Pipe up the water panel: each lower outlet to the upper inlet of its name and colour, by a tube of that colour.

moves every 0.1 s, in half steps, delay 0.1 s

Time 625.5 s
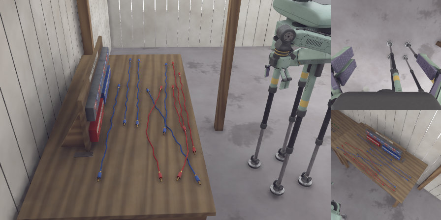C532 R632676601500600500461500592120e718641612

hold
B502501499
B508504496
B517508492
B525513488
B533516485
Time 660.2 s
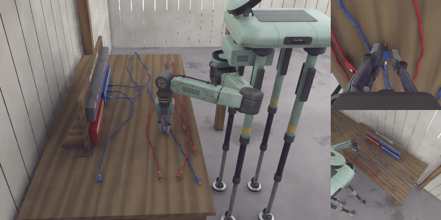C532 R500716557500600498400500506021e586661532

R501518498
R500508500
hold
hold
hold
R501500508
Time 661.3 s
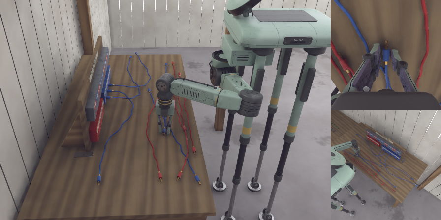C532 R500719561500600498400500506025e585662532

R502500521e492492501
R500500517500500500500
R500498507490500500500
R500498500482500501500
R500498497484500501503
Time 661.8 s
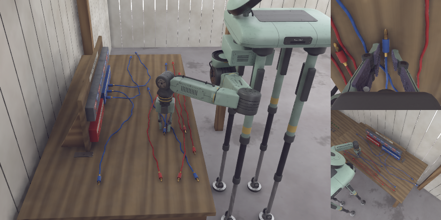C532 R500718565500600495400500506024e583660532

hold
hold
hold
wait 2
R500500500499500502472
hold
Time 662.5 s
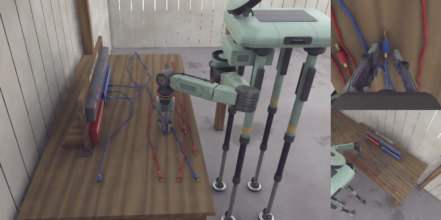C532 R500718564499599488400500506027e582658532

R500500500500500500500
hold
hold
hold
hold
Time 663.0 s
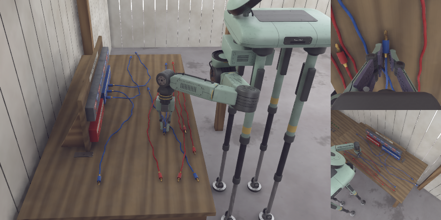C532 R500718564499599488400500506013e582658532

hold
hold
hold
hold
hold
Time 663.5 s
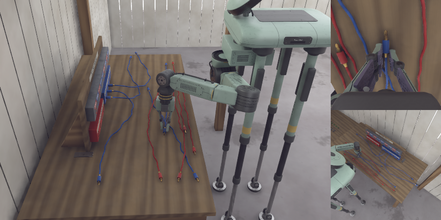C532 R500718564499599488400500506012e582658532

R499482504
R495466514500504500500
R483462532500512500500
R471468556498520499500
R459478579498528499500e419474505
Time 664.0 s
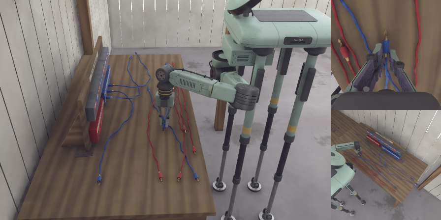C532 R499712568498599488401500510012e579655532

R450484597500534500500e400476510
R446490602500536500500e391484516
R446492607499538502500e386486525
R443492610499538502500e385484534
R443490610500538503500e385490544
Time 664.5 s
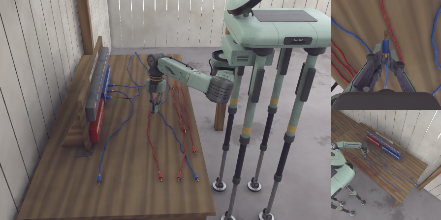C532 R484708596495599487410501543012e545648538

R444490608502538501500e390492550
R443490610502540501500e394494558
R443492610500538503500e401494566
R444492608500538503500e407498571
R443490607500538503500e414500575
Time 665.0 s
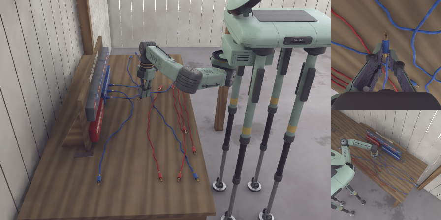C532 R469706625490599489430501572012e517646555

R442490609500538503500e419502582
R443490610500538503500e427504585
R443490610500540503500e433506587
R443492607500538503500e441508589
R442492609500538503500e446510592
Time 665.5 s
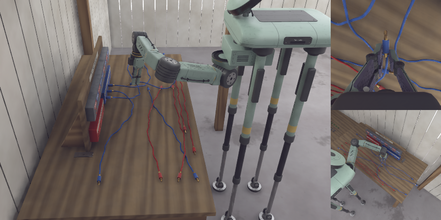C532 R455703651486599493457501590012e501647573

R442494601500536503500e456512589
R442496591502534504500e464510585
R442508574502528504500
R445518551500520503500
R451526526
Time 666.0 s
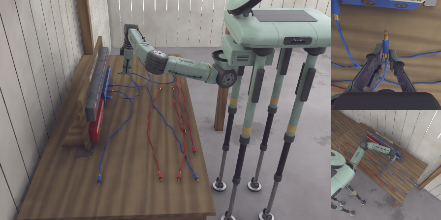C532 R440702677484599497487500599012e489650597

R462526504502504501500
R478516496
hold
hold
hold
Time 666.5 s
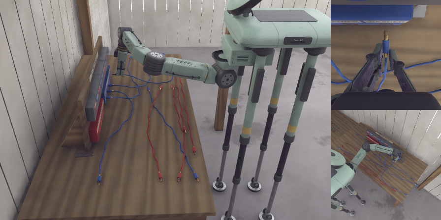C532 R432707681483598499493500600012e486654603

R494502498
R487502498500502500500
R481502498
R481500498
R481498498499498502500
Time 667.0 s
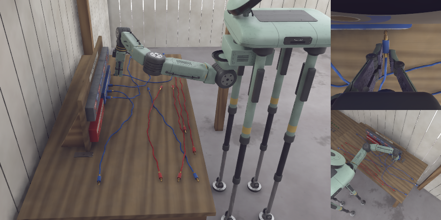C532 R429707680483599499494500600012e486655603

R478498496499496504500
R476500495499496504500e501494506
R472500491
R474500491498498506500
R470500490
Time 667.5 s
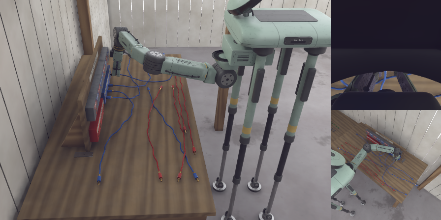C532 R426707680483599498493500600012e486655606

R468500489500496510500
R468500489
hold
hold
R483500492499498504500
R492500497499500502500
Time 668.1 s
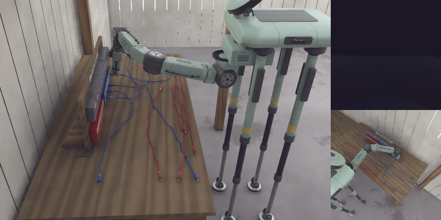C532 R424707680482598499492500600012e485655606

R500500500500500500500
R504500501501500498500
R506500499
hold
hold
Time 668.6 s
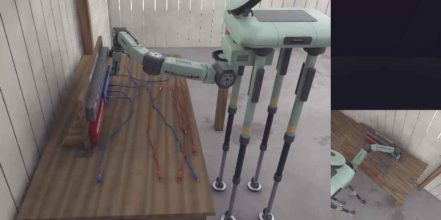C532 R424707680483598499492500600012e485655606

R504500501500500497510
R506500502500500497508
hold
hold
hold
hold
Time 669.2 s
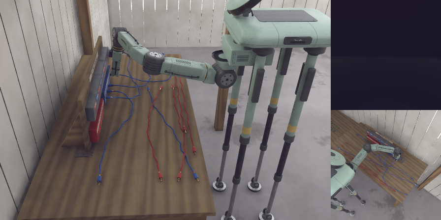C532 R425707680483599499492500600014e485655606

hold
hold
R508492499500500500509
R520478500500502500500
R537466497500510500500e510476480
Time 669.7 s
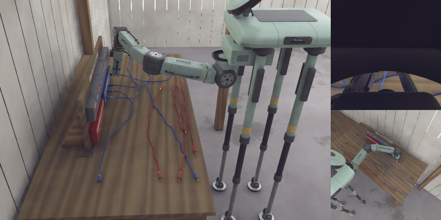C532 R427705680483599499493500600026e486654605

R553466492500524500500e515472464
R562476487500538500500
R564490481500550500500
R562502477498556499500
R562506477500560497500
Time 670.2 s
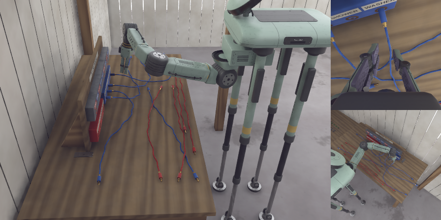C532 R443700677483598505529500596029e490652592

R562508477501562498500e517516443
R564508475501564498500e519516444
R564506475498562499500e517520450
R562506477498562499500e516524455
R562508477501562498500e517528458
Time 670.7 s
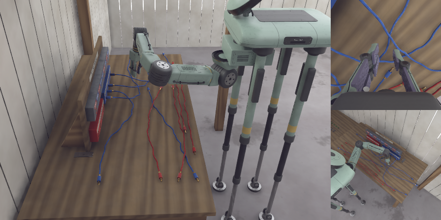C532 R460702670488598513576501565029e495657578

R561508475501560498500e517526460
R561508475498560499500
R562506477498562499500
R561506478500560500500
R558506479501558498500e514528475
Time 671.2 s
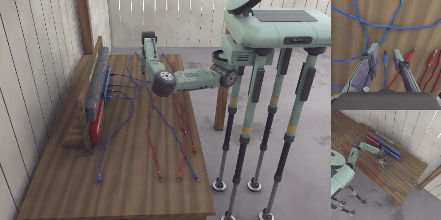C532 R475703665496598517598501519029e498663570

R558512479500554497500e513522480
R556520479498546499500
R550528483498532499500
R541532485500518500500
R524526491
